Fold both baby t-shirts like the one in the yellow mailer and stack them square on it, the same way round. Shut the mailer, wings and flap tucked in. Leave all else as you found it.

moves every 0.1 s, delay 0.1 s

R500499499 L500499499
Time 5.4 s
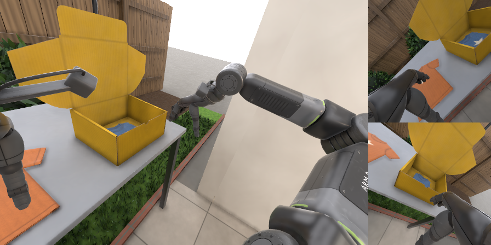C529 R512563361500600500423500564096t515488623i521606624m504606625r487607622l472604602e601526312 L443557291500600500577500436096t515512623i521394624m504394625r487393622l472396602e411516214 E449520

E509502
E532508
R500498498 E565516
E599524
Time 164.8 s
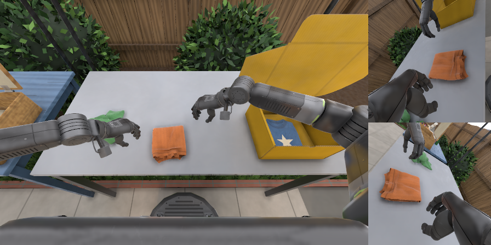C555 R520628346500600500409500542032t515524624i521570625m504570625r487570622l473572609e608572296 L445632322501600501432501427033t515477624i521429625m504429625r488428621l472426609e367558263 E500554

L495499502
hold
hold
hold
L501499499
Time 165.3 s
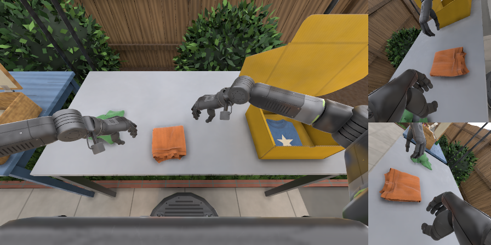C555 R520628346500600500409500542032t515524624i521570625m504570625r487570622l473572609e608572296 L442632323500600500430500429033t515477624i521429625m504429625r488428621l472426609e367556261 E500554

L502499499
hold
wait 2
R496499499500503499500t500495500i500505500m500505500r500506500l500506500 L497498500
R491500499500507499500 L493497500
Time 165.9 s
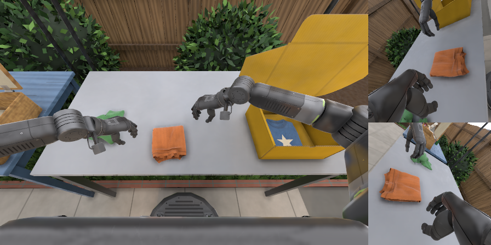C555 R520628346500600500409500542032t515524624i521570625m504570625r487570622l473572609e608572296 L443632323500600500430500429033t515477624i521429625m504429625r488428621l472426609e367556262 E500554

R487500499500509499500 L491497501
R487501499499510499500l500501500 L491498500
R487501500499510499500 L490497500
R486501500499511499500 L490497501
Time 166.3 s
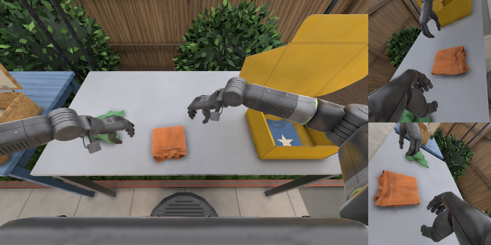C555 R516628346501600499414501551041t515519624i521575625m504575625r487576622l473578609e605573298 L440631323500600500429500429033t515477624i521429625m504429625r488428621l472426609e366555259 E500554

R485501499499512499500 L489496501
R484502499499512499500 L488496501
R484503500500513499500 L487496501
R483503500500513499500 L488496501
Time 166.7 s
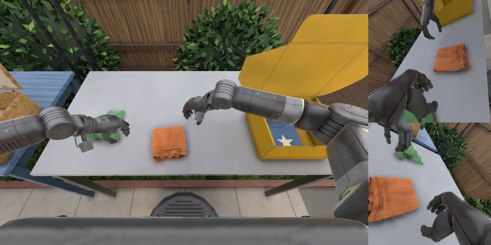C555 R509630346503600497425504566041t515519624i521575625m504575625r487576622l472578609e599576301 L434630324500600500430500429033t515477624i521429625m504429625r488428621l472426609e365554256 E500554

R482504500499514499500 L487496500
R482504500499514499500 L486496500
R482505500499514499500e475506510 L486496501
R482505500498514499500 L487496501
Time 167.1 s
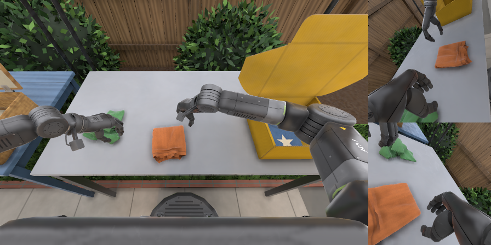C555 R501632346503600495440506580041t515519624i521575625m504575625r487576622l472578609e590580305 L428629324500600500430500429033t515477624i521429625m504429625r488428621l472426609e364553252 E500554

R482506500498514499500 L487496501
R483507500499514499500 L487496500
R484508500499513499500 L488496500
R485508500498512499500 L489496500
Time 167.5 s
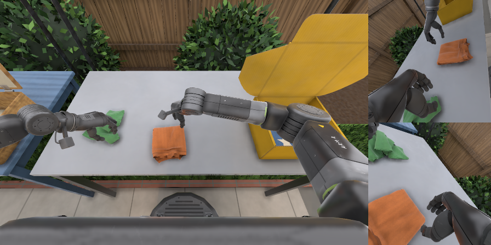C555 R494634346503600491458509590041t515519624i521575625m504575625r487576622l472578609e580583308 L423627325500600500430500429033t515477624i521429625m504429625r488428621l472426609e364552248 E500554

R485507500498512500500 L489496501
R487507500499511500500 L489496500
R488507500499510499500 L491496500
R488508500499510499500 L491497500
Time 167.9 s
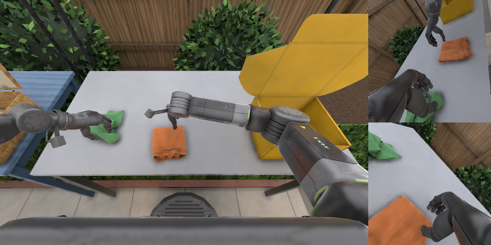C555 R488637346502599488472512595041t515519624i521575625m504575625r487576622l472578609e570586309 L418626325500600500430500429033t515477624i521429625m504429625r488428621l472426609e364551246 E500554

R489507500499509500500 L491497500
R490506499499508500500 L492497500
R494503499500505500500
hold
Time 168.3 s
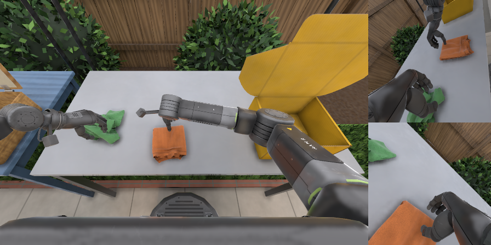C555 R482641346501599486487514598041t515519624i521575625m504575625r487576622l472578609e562589308 L414625325500600500430500429033t515477624i521429625m504429625r488428621l472426609e364551244 E500554

hold
R501499500500500500500
R501499500 L501499499
R501500499
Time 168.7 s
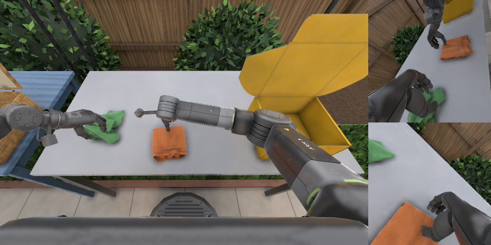C555 R482641346501599486489514598041t515519624i521575625m504575625r487576622l472578609e561589308 L413625325500600500430500429033t515477624i521429625m504429625r488428621l472426609e364551244 E500554

R501502499
R501506499
R501508500
R501509499501500500500
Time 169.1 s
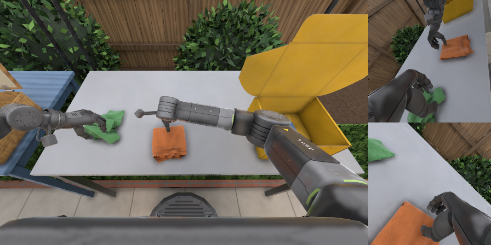C555 R482642346501599486489514598041t515519624i521575625m504575625r487576622l472578609e561590308 L413625325500600500429500429033t515477624i521429625m504429625r488428621l472426609e364551244 E500554

R501509499e499501499
R501510499
R501510499
R501510498501500500500
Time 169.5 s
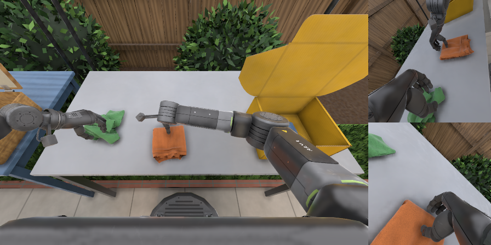C555 R482647346502599487489513599041t515519624i521575625m504575625r487576622l472578609e561591307 L413625325500600500430500429033t515477624i521429625m504429625r488428621l472426609e364551244 E500554

R501508499
R501507500
hold
R501501499
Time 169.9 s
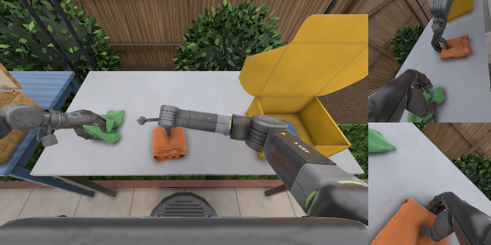C555 R482651346502599488489512599041t515519624i521575625m504575625r487576622l472578609e561593306 L413626325500600500430500429033t515477624i521429625m504429625r488428621l472426609e364551244 E500554

hold
hold
R501500499t500502501i500497500m500497500r500497500l500497500
R501500498501500501500t500504500i500495500m500495500r500495500l500495500
Rt500504500i500495500r500495500
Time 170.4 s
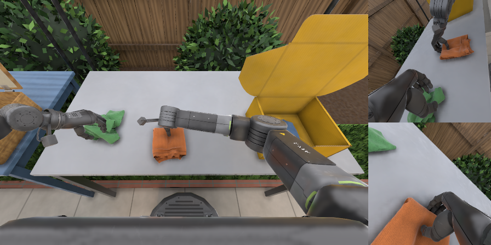C555 R482652346502599488489512599039t515520624i521574625m504574625r487575622l472576609e561593306 L413626325500600500430500429033t515477624i521429625m504429625r488428621l472426609e364551244 E500554

R501500498501500500500t500505500i500495500m500495500r500495500l500495500
R501500498i500495500m500495500r500495500l500495500
R501500497501500500500t500504500i500495500m500495500r500494500l500495500
R501501498t500505500i500495500m500495500r500494500l500495500
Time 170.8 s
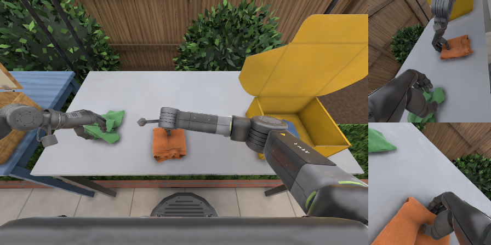C555 R482652345501599489489511599029t515523625i521567626m504568625r487568622l472570609e561593306 L413625325500600500430500429033t515477624i521429625m504429625r488428621l472426609e364551244 E500554

R501501498501500500500t500505500i500494500m500495500r500494500l500495500
R501501498501500500500t500505500i500494500m500495500r500494500l500495500
R501501498501500500500t500506500i500494500m500495500r500494500l500495500
R501502498501500500500t500507500i500494500m500495500r500494500l500495500
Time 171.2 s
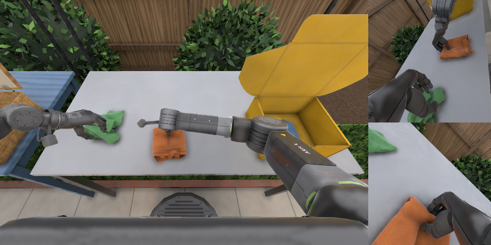C555 R482652344501600490489510599021t515526625i521561626m504562625r487561622l472564609e562593306 L413625325500600500430500429033t515477624i521429625m504429625r488428621l472426609e364551244 E500554

R502502498t501507500i500493500m500495500r500494500l500495500
R502502498501500500500t501504499i500493499m500495500r500494499l500494500
R502502498i500492499m500494500r500494499l500494500
R502503498502500500500i500492499m500494500r500494500l500494500
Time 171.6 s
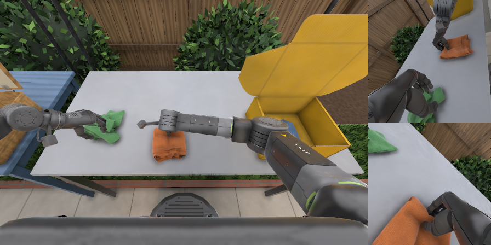C555 R482651344501600491489509599013t514529625i521556626m504557626r487555622l472558609e562594306 L413625325500600500430500429033t515477624i521429625m504429625r488428621l472426609e364551244 E500554

R501503498m500494500r500495500l501494500
R501502497i500494499m500494500r500495500l501495500
Rt501508499i500495499m500498499
Rt502521494i499489496m501495497
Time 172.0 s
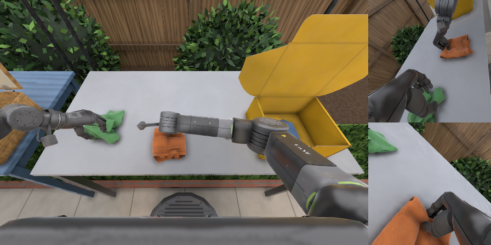C555 R482651343501600493489508599006t515529625i521549625m504550626r487548622l473550610e562594305 L413625325500600500430500429033t515477624i521429625m504429625r488428621l472426609e364551244 E500554

R501503498501500500500t504532488i498483492m501493495
Rt504535485i497481491m501490495
Rt504535485
hold
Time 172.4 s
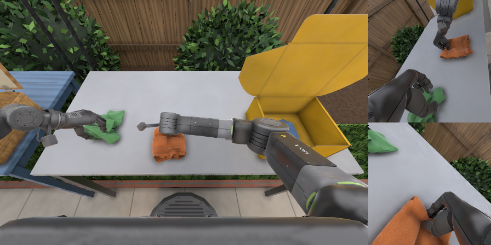C555 R482652343501600493489507599002t515532624i521549625m504550625r487547622l473549609e562594305 L413625325500600500430500429033t515477624i521429625m504429625r488428621l472426609e363551244 E500554

Rt504535485m501490495
R502499499m501489495
R502494499
R501489498t504535485
R501485497t504536484m503489494
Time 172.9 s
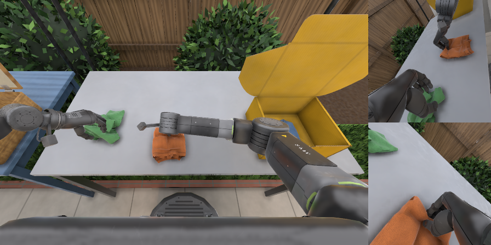C555 R482651343501600493489507599002t515532624i522549625m503549626r487547622l473549609e563594305 L413626325500600500430500429033t515477624i521429625m504429625r488428621l472426609e364551244 E500554

R501483496
R501482495e501491505
R502482494
R502482493501500500500
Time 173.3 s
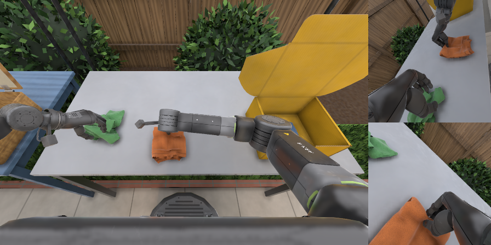C555 R482644341501600493489507599002t515532625i522549625m502549626r487547622l473549609e564592306 L413625325500600500430500429033t515477624i521429625m504429625r488428621l472426609e364551244 E500554

R502484492
R501484492502500500500
R501486492
R501488492501500500500
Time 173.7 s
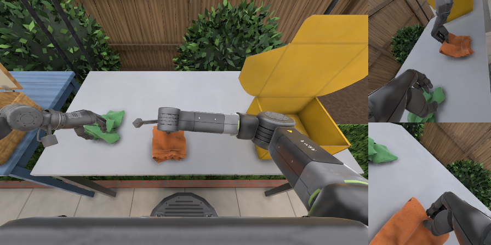C555 R483639339501600495489505599001t515532625i522549625m502549626r487547622l473549609e565590307 L413626325500600500430500429033t515477624i521429625m504429625r488428621l472426609e364551244 E500554

R502491493501500500500
hold
hold
hold
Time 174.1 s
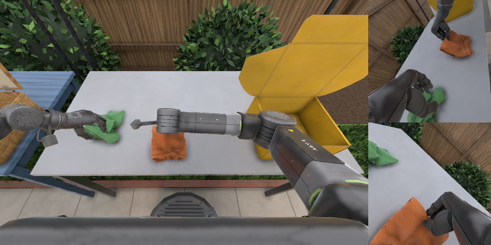C555 R483634336501600497489503599001t515532624i522549625m502549626r487547622l473549609e565590308 L413626325500600500430500429033t515477624i521429625m504429625r488428621l472426609e364551244 E500554

hold
hold
R500492497
R500484495501500501500
R501480494
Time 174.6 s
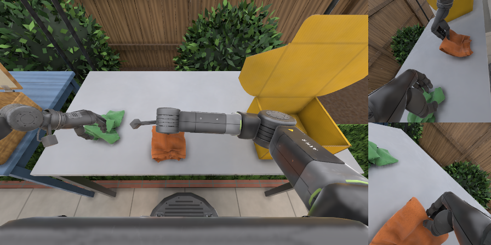C555 R483632335501600497489503599001t515532624i522549625m502549626r487547622l473549609e565589308 L413626325500600500430500429033t515477624i521429625m504429625r488428621l472426609e364551244 E500554

R503480494501500500500e500491505
R503480494501500500500
R504480495501500500500
R504480496501500500500
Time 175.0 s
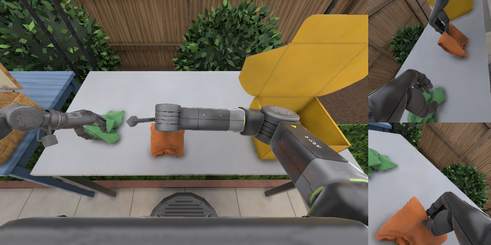C555 R483624333500600499489501599001t515532624i522549625m502549626r487547622l473549609e565586309 L413626325500600500430500429033t515477624i521429625m504429625r488428621l472426609e364551244 E500554

R505479497501500500500
R507478499502500500500
R509477500502501500500
R512477501502501500500e506486505
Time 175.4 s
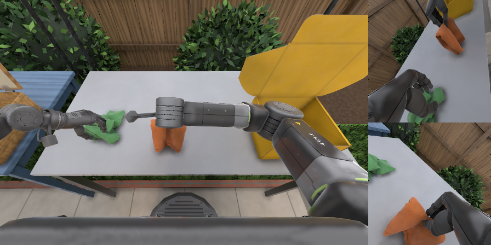C555 R486616332500600501489499599001t515532624i522549625m502549626r487547622l473549609e566583311 L413626325500600500430500429033t515477624i521429625m504429625r488428621l472426609e364551244 E500554

R514476502502501500500e510477508
R516476504502501500500e514474508
R518476505502501500500e515479505
R520476505502501500500
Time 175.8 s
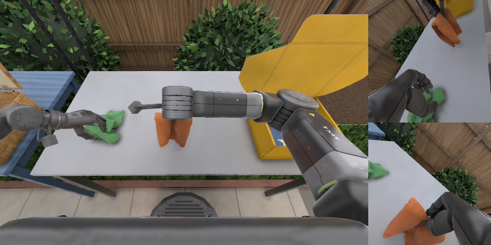C555 R490607333500600504491496600001t515532624i522549625m502549626r487547622l473549609e571575313 L413626325500600500430500429033t515477624i521429625m504429625r488428621l472426609e364551244 E500554

R521478505502501500500
R521479505502501500500
R521481505502501500500
R521482505
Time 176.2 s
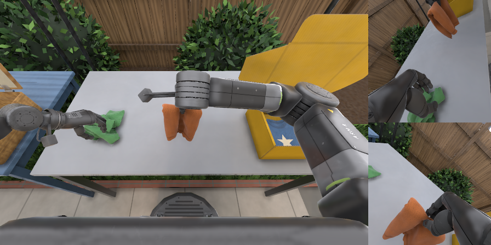C555 R500597336500600507493493599001t515533624i522549625m502549626r487547622l473549609e578570313 L413625325500600500429500429033t515477624i521429625m504429625r488428621l472426609e363551244 E500554

R521482505501501500500
R522483505501501501500
R522484505502501500500
R522486505e519490494
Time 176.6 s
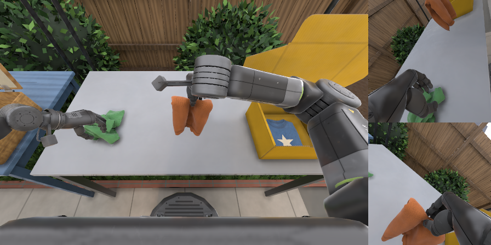C555 R508590338499600509494491599001t515533624i522549625m502549626r487547622l473549609e586566312 L413625325500600500430500429033t515477624i521429625m504429625r488428621l472426609e363551244 E500554

R522487505501501500500e520491493
R522488505501501500500e518492493
R521489504501501500500e517494493
R520489505
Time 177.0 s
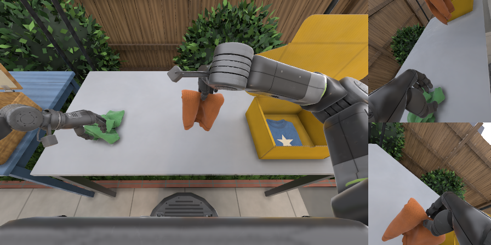C555 R516585341500599511495489599001t515533624i522549625m502549626r487547622l473549609e594563309 L413626325500600500430500429033t515477624i521429625m504429625r488428621l472426609e363551244 E500554

R520490505501500500500
R520492505502500500500
R519493504
R519493504501501501500
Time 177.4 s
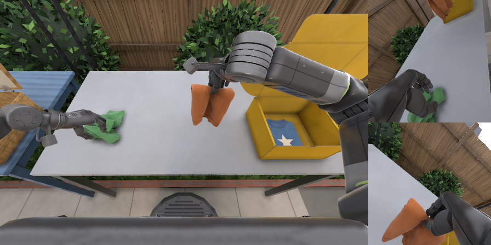C555 R525581343500599513495487599001t515533624i522549625m502549626r487547622l473549609e601561305 L413625325500600500430500429033t515477624i521429625m504429625r488428621l472426609e363551244 E500554

R518494504
R512496502
hold
hold
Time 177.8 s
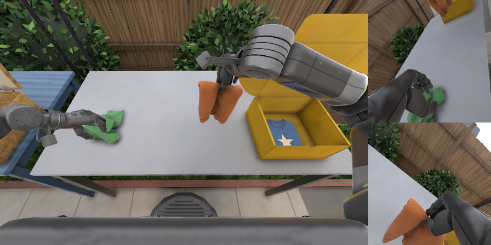C555 R530579344499599514496486599001t515533624i522549625m502549626r487547622l473549609e606560301 L413625325500600500430500429033t515477624i521429625m504429625r488428621l472426609e363551244 E500554

hold
hold
hold
R502500500
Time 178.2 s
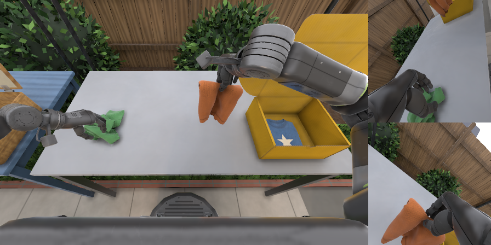C555 R530579344499599514496486599001t515533624i522549625m502549626r487547622l473549609e606560301 L413625325500600500430500429033t515477624i521429625m504429625r488428621l472426609e363551244 E500554

hold
hold
hold
hold
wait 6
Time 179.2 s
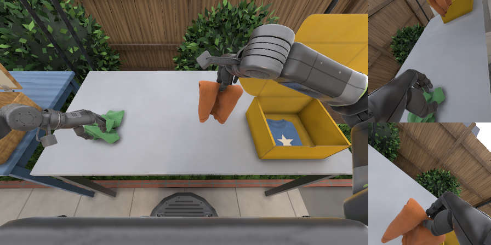C555 R531579345499599514496486599001t515533624i522549625m502549626r487547622l473549609e606560301 L413625325500600500430500429033t515477624i521429625m504429625r488428621l472426609e363551244 E500554

hold
L505495506501502498500
L510492511503505496500
L512490514504506496500
L512490515504506496500
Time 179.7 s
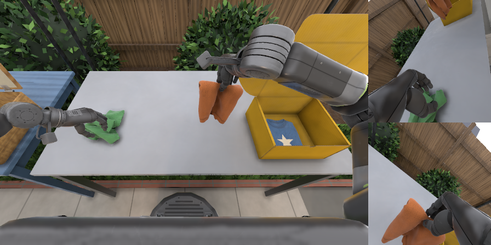C555 R531579345499599514496486599001t515533624i522549625m502549626r487547622l473549609e606560301 L415624328503600502427504431033t515477624i521429625m504429625r488428621l472426609e363551246 E500554

L514490516503506495500
L515490515503506494500e502499516
L516489516504506494500
L516489518505507494500
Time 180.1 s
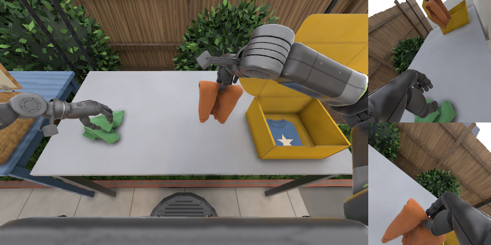C555 R531579345499599514496486599001t515533624i522549625m502549626r487547622l473549609e606560301 L420620334511599506422512439033t515477624i521429625m504429625r488428621l472426609e364552252 E500554

L517491518505508494500
L518490519505508493500
L520489520505508493500
L521490521505508493500
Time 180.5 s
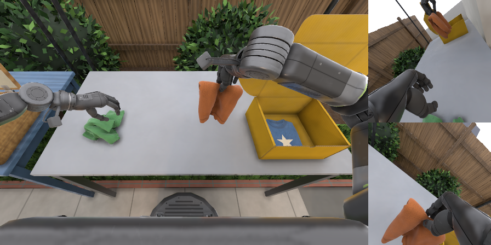C555 R531580345499599514496486599001t515533624i522549625m502549626r487547622l473549609e606560301 L428616342521597511418524449033t515477624i521429625m504429625r488428621l472426609e366553259 E500554

L522491521505508492500
L523491522504508492500
L524492522503508492500
L524492522503508492500
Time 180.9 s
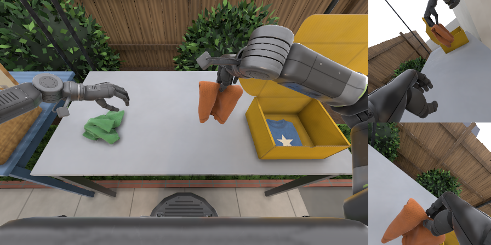C555 R531580345499599514496486599001t515533624i522549625m502549626r487547622l473549609e606560301 L436613351532594514416535459033t515477624i521429625m504429625r488428621l472426609e370557270 E500554

L524492522503507492500
L524492521503507492500e519521525
L524493520502507493500e522526524
L523495519502507493500e525527523
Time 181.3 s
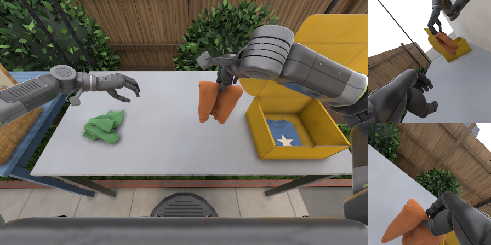C555 R531580345499599514496486599001t515533624i522549625m502549626r487547622l473549609e606560301 L446610360544589514416546470033t515477624i521429625m504429625r488428621l472426609e377564281 E500554

L523494519502507493500e527523523
L522496518502506493500e527519522
L521496516502506494500e528516521
L520496516502506494500e529512521
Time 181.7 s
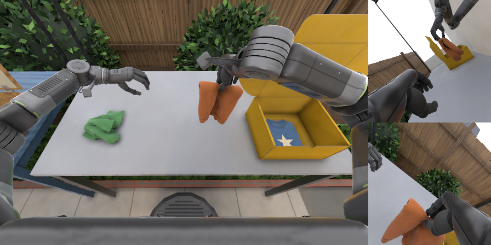C555 R531580344499599513496487599001t515533624i522549625m502549626r487547622l473549609e606560301 L457607370556582510420557482033t515477624i521429625m504429625r488428621l472426609e388574290 E500554

R500499499 L520496515502505495500e530510521
L519497515502505495500e531508520
L518497513502505495500e531504519
L517498512501504496500
